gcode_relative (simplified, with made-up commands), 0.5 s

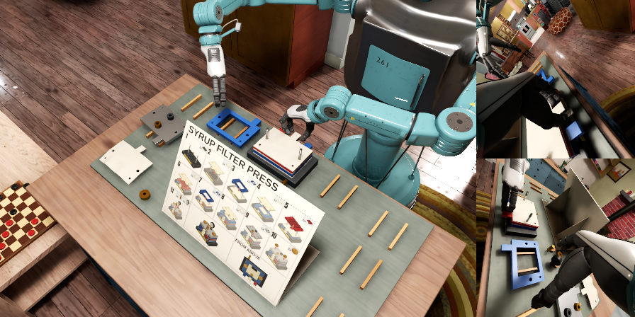R 557 -372 165, 0 0 -100, 70 72 0, 96, tips 15 -18 120, 21 112 121, 4 112 122. L 490 -121 83, 7 0 -100, 0 100 0, 32, tips 15 -23 124, 21 -70 125, 4 -70 125. Base. Camera 1196 301 1012, -44 -42 -79, -66 75 -3

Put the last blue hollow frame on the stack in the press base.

T1 G91 G1 X1.1 Y2.9 Z-12.2 A0.2 B0.2 C-6.5 S96.0
T2 G91 G1 X0.7 Y4.1 Z16.4 A0.0 B0.0 C0.0 S34.0
